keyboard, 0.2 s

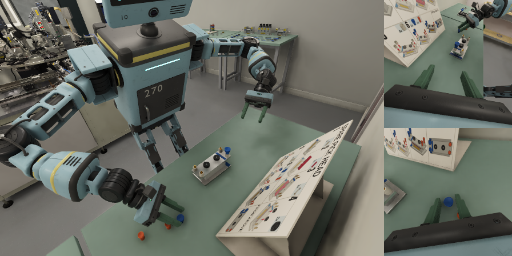R -90 540 275, 76 64 -13, -16 0 -99, 34. L 219 450 643, -46 50 -73, -85 0 53, 64. Base. Camera 1424, -5 60 80, 100 9 0

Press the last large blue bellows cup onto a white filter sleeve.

R> d3 f7 s1
